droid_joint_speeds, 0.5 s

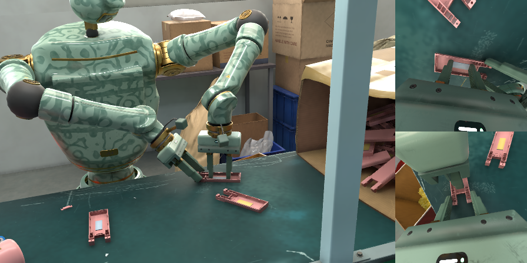R joints 106 -7 -111 93 -145 45 50, 475 224 17, 30 63 -72, 91 -43 0, 43. L joints -41 135 34 112 120 -61 41, 502 277 15, -1 -3 -100, -46 -89 3, 37. Torso joints 163. Camera 1409 -29 481, -91 25 -33, 28 96 -5

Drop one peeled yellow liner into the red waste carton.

[0.00, 0.00, 0.00, 0.00, 0.00, 0.00, 0.00, 0.70, -0.01, -0.02, 0.01, -0.03, 0.06, -0.01, -0.06, 0.80, 0.000]
